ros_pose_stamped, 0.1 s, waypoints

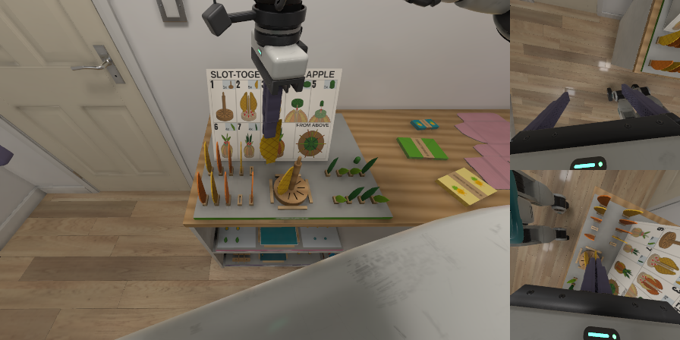R 423 -146 276, 0 0 -100, 100 -7 0, 2. L 434 357 330, 0 0 -100, 0 -100 0, 128. Base. Head -18 52. Camera 141 -23 530, 58 -19 -79, -31 -95 0
right_pose: {position: {x: 0.4225, y: -0.1458, z: 0.2760}, orientation: {x: -0.733, y: -0.680, z: -0.001, w: 0.001}}
right_gripper: {position: 0.0019}
left_pose: {position: {x: 0.4345, y: 0.3569, z: 0.3301}, orientation: {x: 1.000, y: 0.000, z: 0.000, w: 0.000}}
left_gripper: {position: 0.1280}
base: {forward: 0.0000, left: 0.0000, turn_left: 0.000}
head: {pan: -0.313, tilt: 0.911}

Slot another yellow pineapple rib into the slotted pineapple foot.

right_pose: {position: {x: 0.4259, y: -0.1620, z: 0.2589}, orientation: {x: -0.812, y: -0.583, z: 0.000, w: 0.001}}
right_gripper: {position: 0.0000}
left_pose: {position: {x: 0.4347, y: 0.3567, z: 0.3300}, orientation: {x: 1.000, y: 0.000, z: 0.000, w: 0.000}}
base: {forward: 0.0000, left: 0.0000, turn_left: -0.001}
head: {pan: -0.308, tilt: 0.910}
